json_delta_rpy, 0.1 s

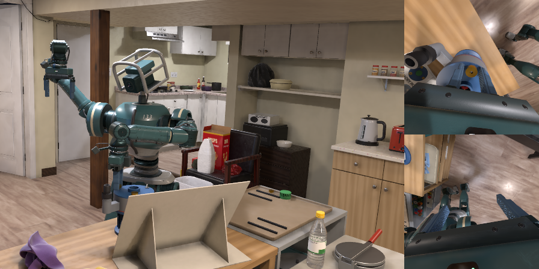R 297 -292 467, 0 0 -100, 0 -100 0, 110. L 568 105 174, 0 -1 -100, -99 -13 0, 35. Base. Camera 1947 684 652, -97 -19 -18, -20 98 5

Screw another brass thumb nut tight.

{"left": {"rotation": {"roll": 0.0, "pitch": 0.0, "yaw": 4.7}}}
